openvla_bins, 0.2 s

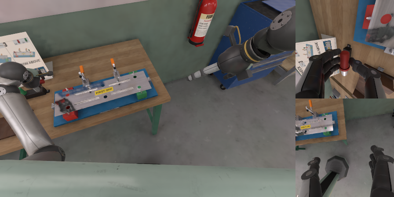R 218 -87 460, -22 17 96, 94 -21 26, 126, tips 0 -75 145, 23 74 147, 0 74 147, -23 74 147. L -581 -87 688, -39 3 92, 24 97 7, 17, tips 0 18 143, 23 -18 146, 0 -18 146, -23 -19 146. Base. Camera 705, 0 -54 -84

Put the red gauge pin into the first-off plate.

128 128 128 128 128 128 255 128 128 128 128 128 128 128 128 128 128 128 128 141 133 119 164 124 116 5 128 128 128 128 128 128 128 128 128 128 128 128 128 128 128
